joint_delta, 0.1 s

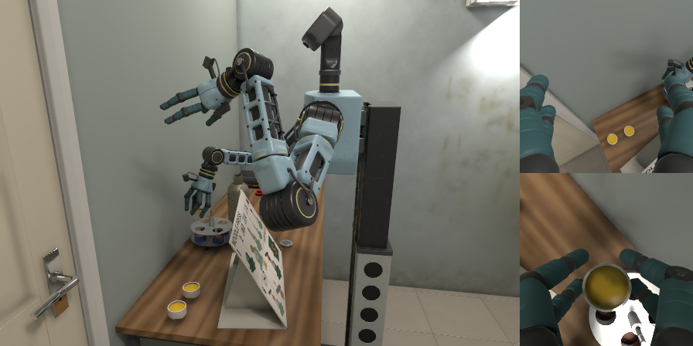R joints 35 17 -45 89 38 -77 85, 536 -34 180, 29 32 -90, 75 -67 0, 30, tips 19 -25 130, 19 21 129, -19 32 131, -19 -31 131. L joints 14 56 43 142 86 -96 97, 395 302 583, 81 -31 -50, -44 -89 -16, 112, tips 19 66 131, 19 -66 131, -19 -66 131, -19 66 131. Torso joints 821. Base. Camera 61 1133 684, 18 -94 -28, -98 -18 -1

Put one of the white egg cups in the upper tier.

R480524534587452436640499t500500500i500500500m500488498r500512498 L500500500500500500501500 B500500500
